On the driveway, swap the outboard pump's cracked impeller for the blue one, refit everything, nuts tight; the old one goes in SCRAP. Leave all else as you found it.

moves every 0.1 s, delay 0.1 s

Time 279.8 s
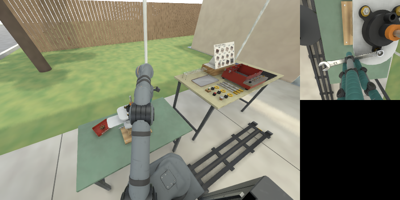C542 R493634369499600502408498539021e493575311

R503491504500492500500
R506495506500488500500
R508498507500485500500
R508499509500483500500
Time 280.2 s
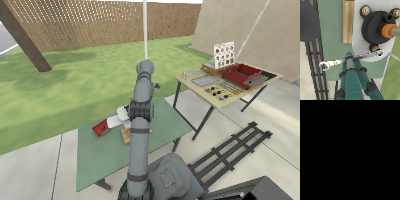C542 R495631371499600501404498526021e493573314

R507500510500482500500
R506500510500482500500
R506500510501483500500
R506500511501483500500
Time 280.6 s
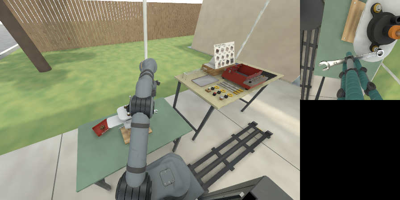C542 R498631376498600501400498499021e494572319

R505499511500483499500
R503499511500483499500
R502500511500483500500
R502500512501483500500
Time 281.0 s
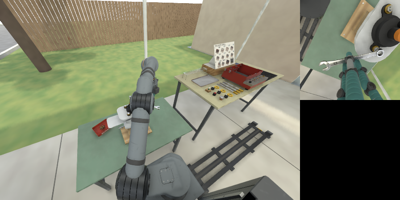C542 R500631380499600500404499473021e494572324

R502501512501483500500
R501501512500483500500
R501502511500483500500e501503514
R500504509500487500500e500506508
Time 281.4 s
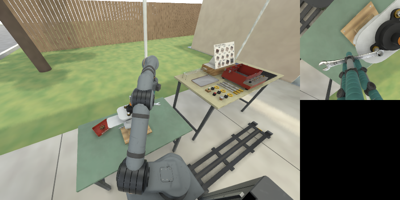C542 R500631386498600500414498449021e494572330

R499505505501493500500
R500503502501497500500
R500501501
hold
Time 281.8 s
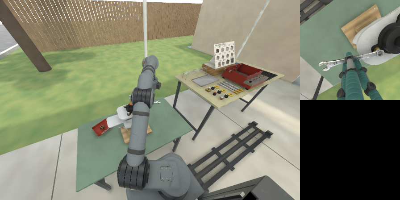C542 R500632388498600500420499440021e494572331

R500500500
hold
R501502499499500501500
R501505499
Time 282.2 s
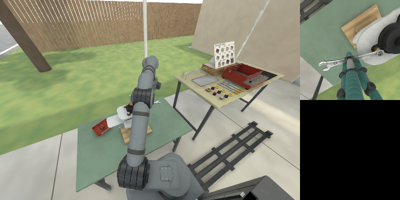C542 R501632388498600500420498440021e494573331

R501504500499500501500
R500502501
R499501501
R499501501
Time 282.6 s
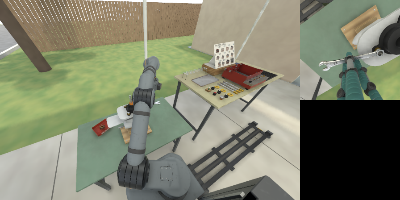C542 R500634388497600499420497440021e495573332

R499501499
hold
hold
R501501499
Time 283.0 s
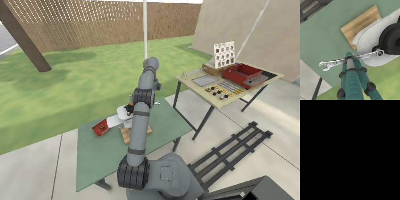C542 R500634388497600499420497440021e495573332

R501502500
hold
R500502501
hold
